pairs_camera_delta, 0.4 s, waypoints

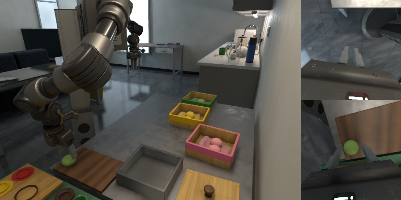R -335 212 771, 10 84 53, 90 16 -42, 68. L -126 -254 1498, 1 93 37, -65 28 -70, 16. Base. Camera 548, -1 -93 -38

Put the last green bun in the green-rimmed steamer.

R: position x=+0 y=+33 z=+13 rotation rx=-0.2 ry=-0.1 rz=+0.4 | L: position x=+1 y=+0 z=+0 | base forward=+0 left=+0 turn_left=+0.0
